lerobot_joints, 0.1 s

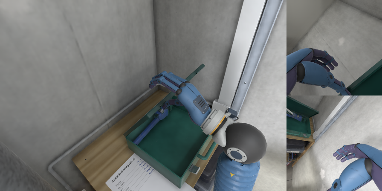R joints 157 16 -90 73 116 -105 61, 437 48 528, 0 0 -100, 100 0 0, 116, tips 15 -27 139, 23 111 142, 6 111 142, -11 111 137. L joints 71 15 5 100 -30 -67 4, 782 566 359, 67 65 -36, -26 -25 -93, 72, tips 15 1 142, 23 -86 142, 6 -86 142, -10 -87 137. Torso joints 429. Camera 412 611 656, 79 3 -62, -5 -99 -11
{"right_j1.pos": 157.3, "right_j2.pos": 15.5, "right_j3.pos": -90.5, "right_j4.pos": 72.7, "right_j5.pos": 115.7, "right_j6.pos": -105.2, "right_j7.pos": 60.5, "right_grip.pos": 100, "right_thumb_x.pos": 15.0, "right_thumb_y.pos": -27.0, "right_thumb_z.pos": 138.7, "right_index_x.pos": 23.0, "right_index_y.pos": 110.7, "right_index_z.pos": 142.2, "right_middle_x.pos": 6.1, "right_middle_y.pos": 111.0, "right_middle_z.pos": 142.1, "right_ring_x.pos": -10.6, "right_ring_y.pos": 111.5, "right_ring_z.pos": 137.5, "left_j1.pos": 71.4, "left_j2.pos": 14.7, "left_j3.pos": 5.3, "left_j4.pos": 100.3, "left_j5.pos": -29.9, "left_j6.pos": -66.7, "left_j7.pos": 3.9, "left_grip.pos": 62, "left_thumb_x.pos": 14.8, "left_thumb_y.pos": 1.0, "left_thumb_z.pos": 142.5, "left_index_x.pos": 23.0, "left_index_y.pos": -86.2, "left_index_z.pos": 142.1, "left_middle_x.pos": 5.9, "left_middle_y.pos": -86.4, "left_middle_z.pos": 141.9, "left_ring_x.pos": -10.4, "left_ring_y.pos": -87.3, "left_ring_z.pos": 137.4, "t1.pos": 429.5}

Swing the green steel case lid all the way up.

{"right_j1.pos": 157.3, "right_j2.pos": 15.5, "right_j3.pos": -90.5, "right_j4.pos": 72.7, "right_j5.pos": 115.7, "right_j6.pos": -105.2, "right_j7.pos": 60.5, "right_grip.pos": 100, "right_thumb_x.pos": 15.0, "right_thumb_y.pos": -27.0, "right_thumb_z.pos": 138.7, "right_index_x.pos": 23.1, "right_index_y.pos": 110.7, "right_index_z.pos": 142.2, "right_middle_x.pos": 6.1, "right_middle_y.pos": 110.9, "right_middle_z.pos": 142.1, "right_ring_x.pos": -10.6, "right_ring_y.pos": 111.5, "right_ring_z.pos": 137.5, "left_j1.pos": 75.3, "left_j2.pos": 15.5, "left_j3.pos": 6.2, "left_j4.pos": 91.5, "left_j5.pos": -30.7, "left_j6.pos": -65.2, "left_j7.pos": 5.1, "left_grip.pos": 63, "left_thumb_x.pos": 14.7, "left_thumb_y.pos": 1.2, "left_thumb_z.pos": 142.5, "left_index_x.pos": 23.0, "left_index_y.pos": -86.4, "left_index_z.pos": 142.1, "left_middle_x.pos": 5.9, "left_middle_y.pos": -86.2, "left_middle_z.pos": 142.0, "left_ring_x.pos": -10.5, "left_ring_y.pos": -87.3, "left_ring_z.pos": 137.4, "t1.pos": 429.4}
